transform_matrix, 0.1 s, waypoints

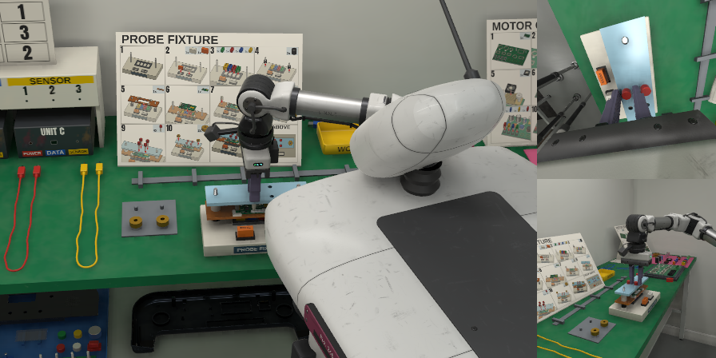R 690 31 109, 0 0 -100, 97 -26 0, 22. Camera -642 568 1205, 74 -32 -60, -37 -93 3
matrix: 0.256 0.967 0.000 0.690 0.967 -0.256 0.001 0.031 0.001 0.000 -1.000 0.109; gripper: 0.022

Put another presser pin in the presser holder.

matrix: 0.247 0.969 -0.002 0.690 0.969 -0.247 0.002 0.031 0.001 -0.002 -1.000 0.109; gripper: 0.020
